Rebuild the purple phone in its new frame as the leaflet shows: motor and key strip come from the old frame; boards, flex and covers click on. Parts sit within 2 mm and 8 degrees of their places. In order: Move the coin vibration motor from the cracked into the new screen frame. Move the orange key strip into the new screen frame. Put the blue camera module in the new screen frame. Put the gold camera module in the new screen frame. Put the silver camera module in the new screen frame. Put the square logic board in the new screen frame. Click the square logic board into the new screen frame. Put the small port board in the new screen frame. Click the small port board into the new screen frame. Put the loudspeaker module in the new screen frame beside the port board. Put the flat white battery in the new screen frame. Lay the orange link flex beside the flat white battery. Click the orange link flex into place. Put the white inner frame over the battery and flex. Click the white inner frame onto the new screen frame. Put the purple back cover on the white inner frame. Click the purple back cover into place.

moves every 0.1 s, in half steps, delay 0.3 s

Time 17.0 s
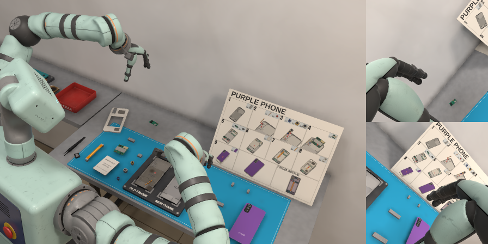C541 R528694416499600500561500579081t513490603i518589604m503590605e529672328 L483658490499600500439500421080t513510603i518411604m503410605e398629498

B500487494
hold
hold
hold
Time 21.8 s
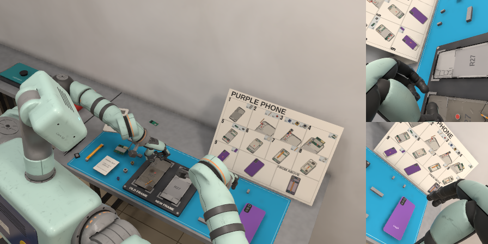C541 R538694404499600500564500577081t513490603i518589604m503590605e536672315 L492743476499600500404499473008t514475591i515446592m505464562e407688510

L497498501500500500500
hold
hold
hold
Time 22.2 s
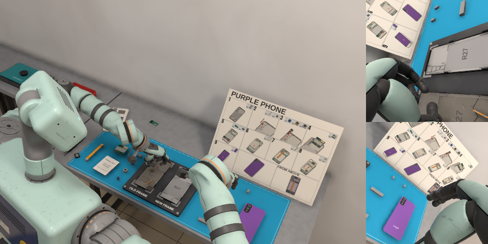C541 R538694404499600500564500577081t513490603i518589604m503590605e536672315 L492747476500600500404500474008t514475591i515446592m505464562e407691510

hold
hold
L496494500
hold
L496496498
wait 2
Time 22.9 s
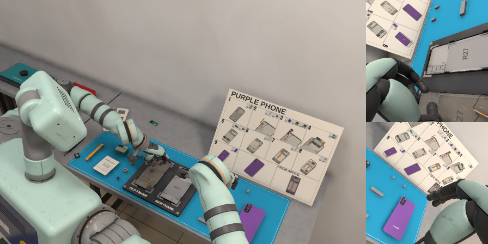C541 R538694404499600500564500577081t513490603i518589604m503590605e536672315 L492746476500600500404500474008t514475591i515446592m505464562e406690510

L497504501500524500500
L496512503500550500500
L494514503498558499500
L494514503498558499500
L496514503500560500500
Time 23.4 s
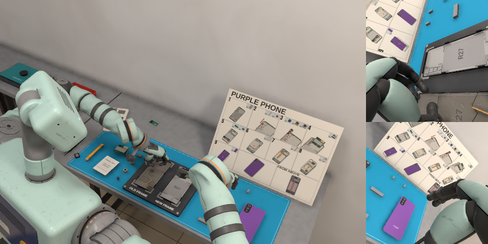C541 R538694404499600500564500577081t513490603i518589604m503590605e536672316 L492748476499600500400499492008t514475591i515446592m505464562e404691510

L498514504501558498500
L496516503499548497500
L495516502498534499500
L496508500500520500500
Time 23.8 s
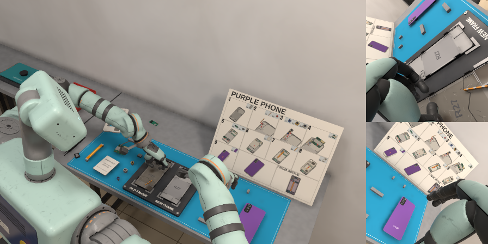C541 R538694404499600500564500577081t513490603i518589604m503590605e536672315 L491752477500600500406500535008t514475591i515446592m505464562e403690511

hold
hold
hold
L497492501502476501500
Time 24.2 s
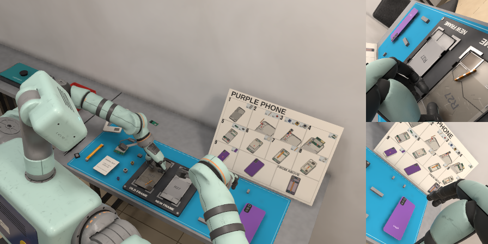C541 R538694404499600500564500577081t513490603i518589604m503590605e536672315 L491754477500600499414500550008t514475591i515446592m505464562e404692510

L498486504502454501500
L497486505502446501500
L497488505502442501500
L498490508501440498500
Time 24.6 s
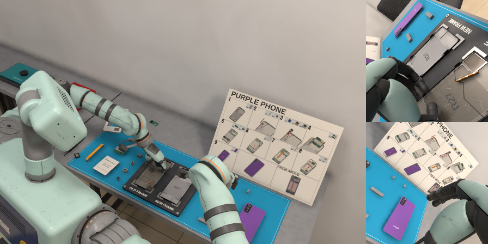C541 R538694404499600500564500577081t513490603i518589604m503590605e536672315 L491753478499600500406499535008t514475591i515446592m505464562e403689511

L500494509501440498500
L500494509500440500500
L499494511502440501500
L500496509502440501500
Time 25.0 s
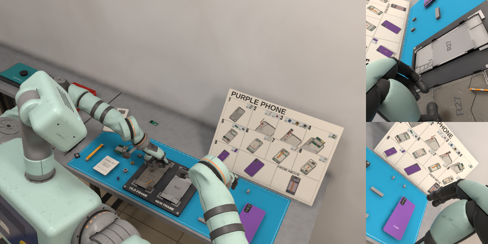C541 R538694404499600500564500577081t513490603i518589604m503590605e536672315 L491752480499600500400499491008t514475591i515446592m505464562e403690511

L500496509502440501500
L499496511502440501500
L499496511502440501500
L500496509502440501500
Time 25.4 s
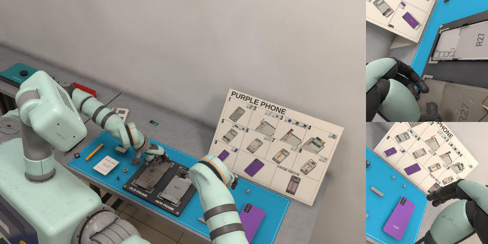C541 R538694404499600500564500577081t513490603i518589604m503590605e536672316 L491751482498600501414499448008t514475591i515446592m505464562e409692509

L499496511503440499500
L499496511503440499500
L497496510502440501500e548482478
L498498508502442501500
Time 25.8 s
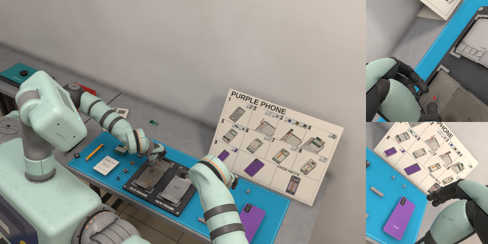C541 R538694404499600500564500577081t513490603i518589604m503590605e536672316 L492751485498600501446499416008t514475591i515446592m505464562e418692505

L500498509500444500500
L500498509500450500500
L499500502502460501500e550432470
L496500503502464501500e570370444
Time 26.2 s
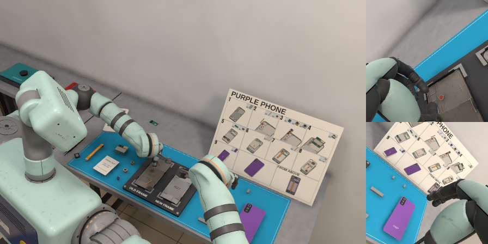C541 R538694404499600500564500577081t513490603i518589604m503590605e536672316 L492751487497600500487500401008t514475591i515446592m505464562e428688501

L497500510500464500500e567372429
L500502513500466500500e551424434
L500502509500478500500e531470458
Le514492482
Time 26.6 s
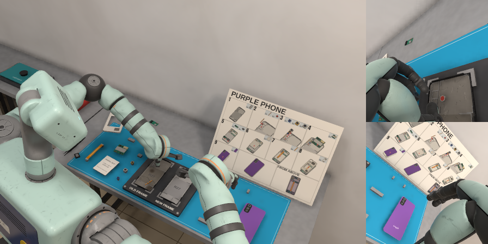C541 R538694404499600500564500577081t513490603i518589604m503590605e536672315 L492752488497600500517500401008t514475591i515446592m505464562e440667490

L495500502500498500500
L496498500
hold
L498506499501500498500
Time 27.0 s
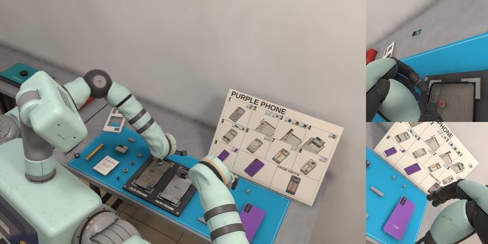C541 R538694404499600500564500577081t513490603i518589604m503590605e536672316 L492753489497600500527501404008t514475591i515446592m505464562e444663484

L498518499500500496500e510506490
L496522498e511506488
L496520498e509512491
L497512501
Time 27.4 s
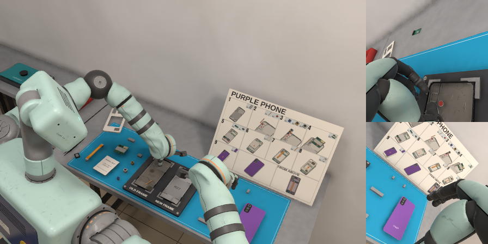C541 R538694404499600500564500577081t513490603i518589604m503590605e536672316 L492755489498600500527500404008t514475591i515446592m505464562e445663483

L497502501
hold
L496498498
hold
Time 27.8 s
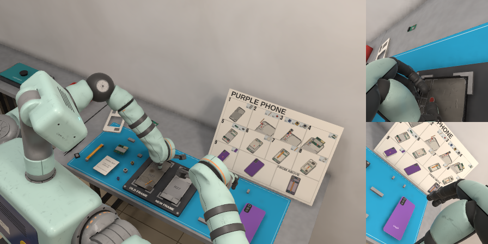C541 R538694404499600500564500577081t513490603i518589604m503590605e536672316 L492759489498600500527500404008t514475591i515446592m505464562e446665482

hold
Lt500496500i500504500
Lt501495500i501505500
hold
Li500505500
Lt500499500i500505500
Lt500498500i500505500
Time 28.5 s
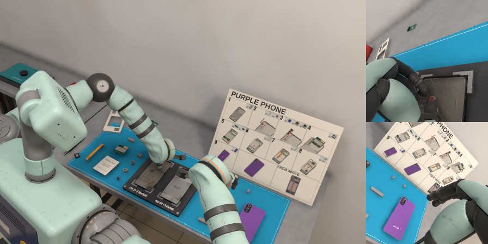C541 R538694404499600500564500577081t513490603i518589604m503590605e536672316 L492759489498600500527500404003t514472591i515449592m505464562e446665482

Lt500497500i501505500
Lt500501500i500501500
Lt500499498i500503498m500500499
Lt501497497i501503497m500500497
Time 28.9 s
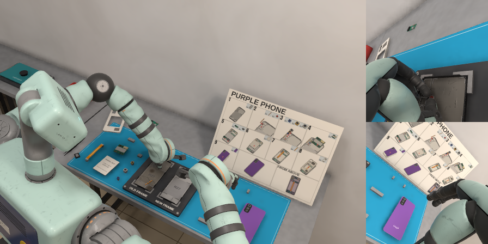C541 R538694404499600500564500577081t513490603i518589604m503590605e536672316 L492759489498600500527500404000t515470591i516454592m505464562e446665482

hold
Lt501496499i501503499m500500497
Lt500496499m500500497
hold
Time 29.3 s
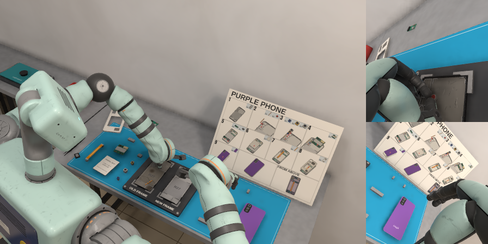C541 R538694404499600500564500577081t513490603i518589604m503590605e536672316 L492759489498600500527500404000t515470590i516455591m505463560e446665482

Li500504498m500500497
L497494501
L497486501
L502476496500504500500m500499498
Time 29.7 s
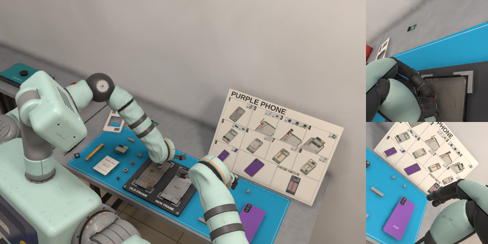C541 R538694404499600500564500577081t513490603i518589604m503590605e536672316 L492758489498600500527500404000t515470590i516455592m505463557e446665482

L512468490501514503500
L520468483501526507500
L528478477501536512500
L535486473502542513500
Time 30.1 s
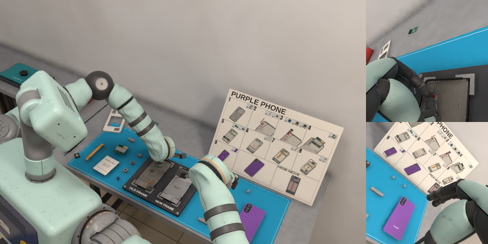C541 R538694404499600500564500577081t513490603i518589604m503590605e536672316 L493754488497600500522501403000t515470590i516455592m505463554e446662482

L536492471502544513500
L537496470501544512500
L536500471501544512500
L536504471502544513500
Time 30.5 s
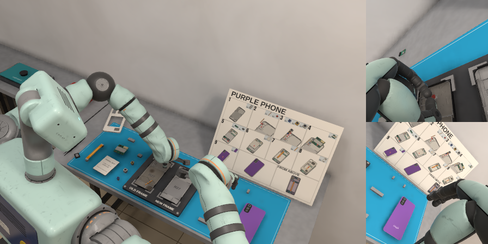C541 R538694404499600500564500577081t513490603i518589604m503590605e536672316 L501751483488599503492503400000t515470590i516455592m505462554e448662479

L532510474502542513500
L526514477500536509500
L512516486500522504500
L503514495499510502500
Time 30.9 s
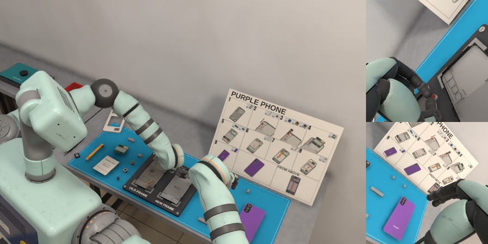C541 R538694404499600500564500577081t513490603i518589604m503590605e536672316 L509753477480597510460501408000t515470590i516455592m505462554e451667476

L498508499
hold
hold
L496500500501500498500
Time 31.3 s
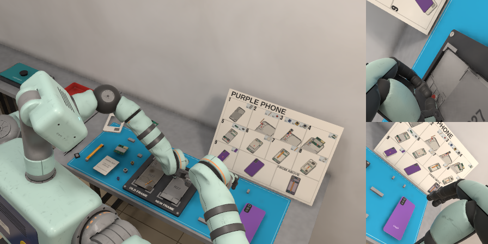C541 R538694404499600500564500577081t513490603i518589604m503590605e536672316 L511756475478597512450499413000t515470590i516455592m505462554e452671475

L493502501
L493504501
L495504502498500499500
L497502501
hold
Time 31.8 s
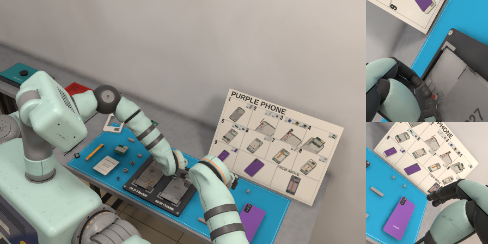C541 R538694404499600500564500577081t513490603i518589604m503590605e536672316 L510757475479597512450500413000t515470590i516455592m505462554e452671476

L498498499
hold
hold
Lt501497499i501503499
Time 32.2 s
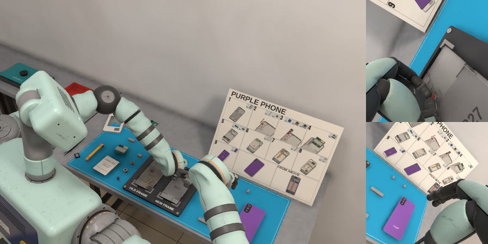C541 R538694404499600500564500577081t513490603i518589604m503590605e536672316 L510758475479597511450499413000t515470590i516455592m505462554e452672476

Lt500499500i500501500
Lt500501500i500499500
L498498499t500502500
Lt500503500i500497500
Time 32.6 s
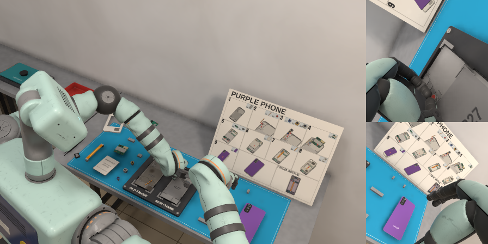C541 R538694404499600500564500577081t513490603i518589604m503590605e536672316 L510758475479597511450499413000t515470590i516455592m505462554e452672476

Lt500505500i499493500m500500502
Lt500502500m500500505
Lm500500505
Lm500500505
L496494498m500500502
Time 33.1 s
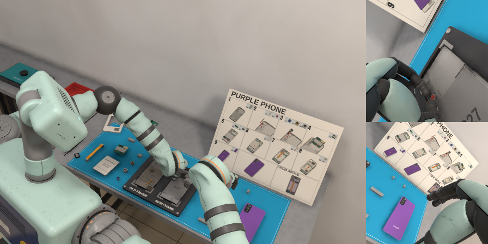C541 R538694404499600500564500577081t513490603i518589604m503590605e536672316 L511758475479597511450499413005t515474590i515449592m505463556e452672476

L496490498m500500502
L497484501
L497482501
L498486499m500500501
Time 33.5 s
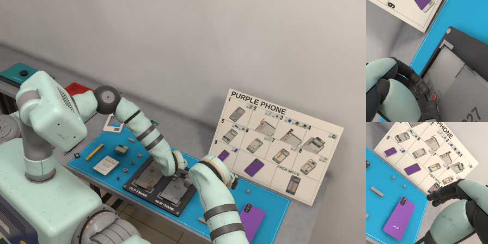C541 R538694404499600500564500577081t513490603i518589604m503590605e536672316 L510757475479597511450499413006t515473590i515447592m505463560e452671476

Lm500500501
hold
Lm500500501
L496498500499500497500
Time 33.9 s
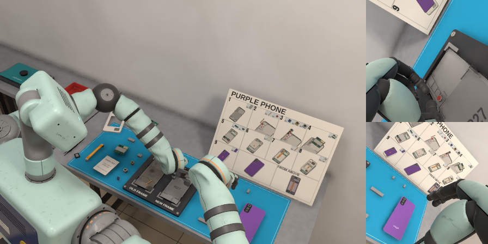C541 R538694404499600500564500577081t513490603i518589604m503590605e536672316 L511755475479597511450499413006t515473591i515447592m505463561e451670476

L491500495489500492500
L490502490477498483500
L489502487472498481500
L489502487472498481500
L490504493481500488500
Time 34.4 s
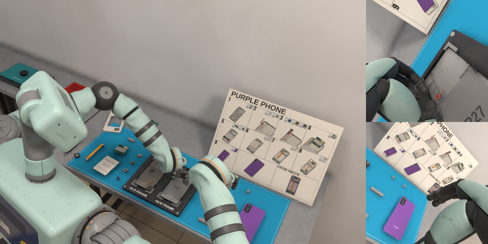C541 R538694404499600500564500577081t513490603i518589604m503590605e536672316 L510756474486599503451495413006t515473591i515447592m505463562e449669480

L495504497
L498506499
L498508499
L496510498
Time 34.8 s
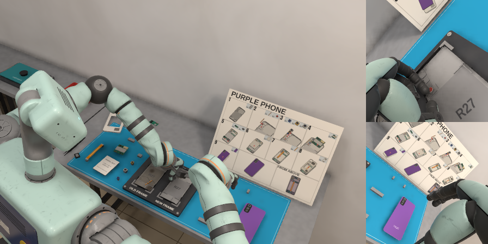C541 R538694404499600500564500577081t513490603i518589604m503590605e536672316 L509757472495599490450488414006t515473591i515447592m505463562e444670486

L496512498
L496516498
L496518498
Li499498504
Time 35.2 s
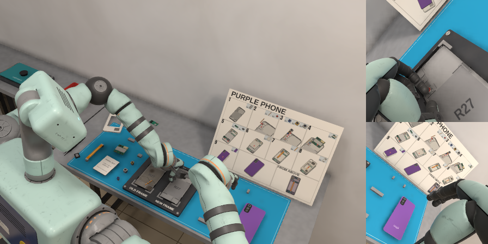C541 R538694403499600500564500577081t513490603i518589604m503590605e536672316 L509758472495599490450489414005t515473591i515449590m505463562e444671486

Li499496506
L497506494
L497498494i498495507
L496492495i498495506
L496488498i499495505
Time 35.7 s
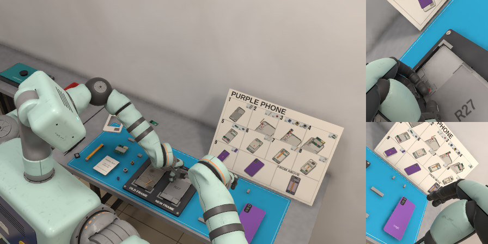C541 R538694404499600500564500577081t513490603i518589604m503590605e536672316 L509759472496599490450489414004t515473591i516450588m505463562e444671486

L496484500i499496503
L496480500
Li501502498
L498492499i501503497
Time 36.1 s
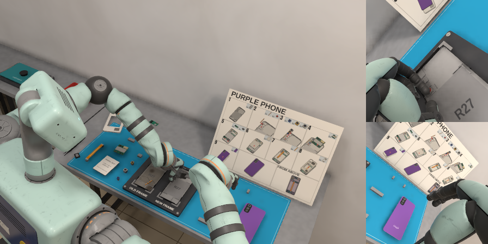C541 R538694404499600500564500577081t513490603i518589604m503590605e536672316 L509757472495599490450488414006t515473590i514446595m505463562e444670487

Li501503497
hold
hold
Ri499500500m500494500
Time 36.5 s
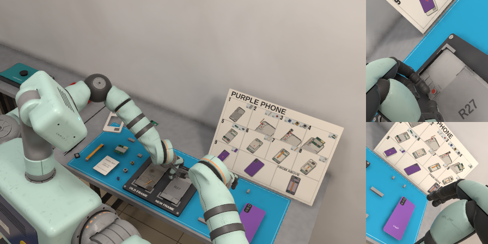C541 R538693404499600500564500577081t513490603i518589604m503590605e536672316 L509755471494599489450488414006t515474590i515447593m505463562e444668487

Ri497500500m500472495
Ri496500500m501453477
Ri496500500m502456463
Rm503475466
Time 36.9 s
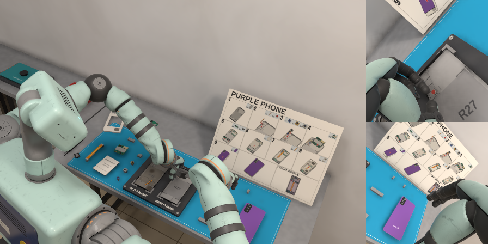C541 R538694404499600500564500577081t513490603i517589604m503580605e536672316 L509755471494599489450488414006t515473591i515447592m505463562e444668487

hold
Rm500498493
Rm500499495
Rt500502501i500497501 L496496500
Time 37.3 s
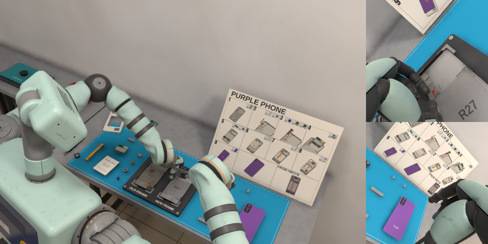C541 R538694404499600500564500577060t513489603i513588604m505537567e536672316 L509755471494599490450488414006t515473591i515447592m505463562e444668487

Rt500508501i500492499 L488484501500508500500
Rt500510498i500488493m500500499 L478474502501518498500
Rt500512494i500488489 L464478504501526498500
Ri500490488 L457488504499530497500
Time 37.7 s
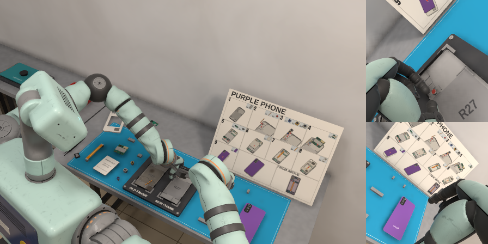C541 R538694404499600500564500577056t513491604i513584605m505536563e536672316 L508754472494599490448488415006t515473591i515447592m505463562e443667487

Ri500490492e506512506 L471494503499520497500
Rt497498492i501490496e513528509 L488498501500508500500
Ri501491499e514530512 L498498499
Rt499499488i502489500e516532517
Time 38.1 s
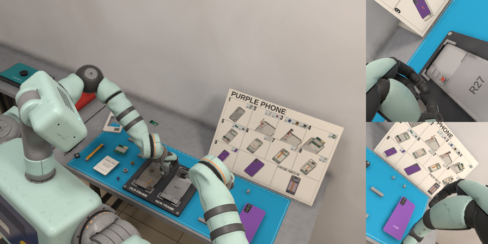C541 R538693404500600500564500577031t514509605i513568593m505536562e536673316 L501751472494599491433490426006t515473591i515447592m505463562e435665494

R488506510500496500500t500506492i501495500 L483496502501512498500
R474518523500490500500t500510495i500495500 L461494504499528497500e463494528
R463528535500480500500t500510497i500496500e511496517 L452494506499534497500
R459536544500472500500t500509499e517502527 L451494508501536498500
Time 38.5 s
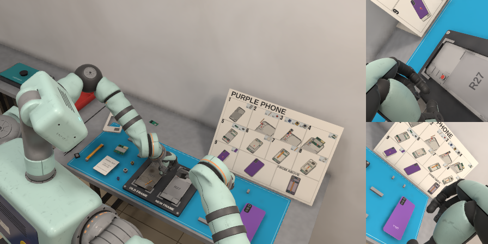C541 R538695404499600500563500578025t513508593i515556592m505536562e539678319 L500751472494599492430490429006t515473591i515447592m505463562e434665495

R459540548500470500500t501510499 L452494506499536497500
R460540546502468501500t501508500e530556559 L454496505499536497500
R462538546502468501500t500503498i501493497m500500499e535652600 L455496503501536498500
R462538546500470500500t500496500i500499500m500501500e516700637 L457494504501534498500
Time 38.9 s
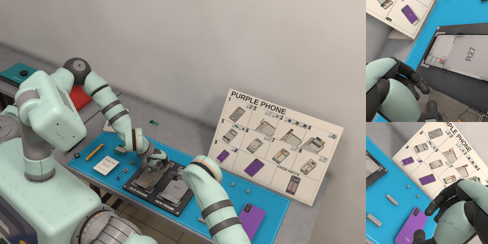C541 R530703414499600499548501588012t514520591i515553592m505536562e542676325 L490750474494600494413492451006t515473591i515447592m505463562e422663503

R457538547501470498500t501502500i500501500e487664627 L456494506499534497500
R452540547501468498500m500500501e473608590 L452496506499536497500
R453540545501468498500t501504500e470576565 L450494505499536497500
R456540545501468498500t500505497i501494497m500500499e466568559 L451494503499536497500
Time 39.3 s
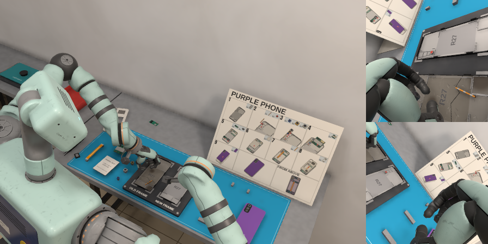C541 R522712424499600500526500597009t514522590i515551591m505537562e545710349 L481749475495600496403494476006t515473591i515447592m505463562e410663508

R458540546500468500500t501515492i503484491m500500497e461564556 L453494502501536498500
R459540548500468500500t500503499i500497499m500500499e456560554 L454494505501536498500
R460542546500470500500t500496502i499507503m500500501e451556549 L454494505499536497500
R458542546502470501500e449554545 L454494505501536498500
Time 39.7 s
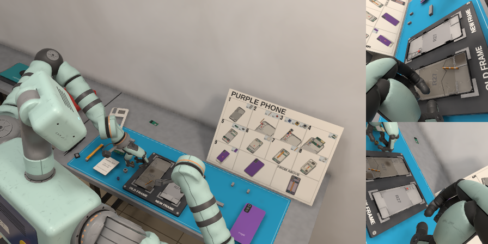C541 R512721434500600500501500600000t515530588i516546588m505537561e538726362 L471749476496600498400496503006t515473591i515447592m505463562e399660510

R458540546502468501500e445548543 L454494505501536498500
R458540546501468498500t500498501e446540542 L453496502500538500500
R460540546501468498500e447534540 L453494502501538498500
R460540545502468501500e448530538 L454494505501536498500
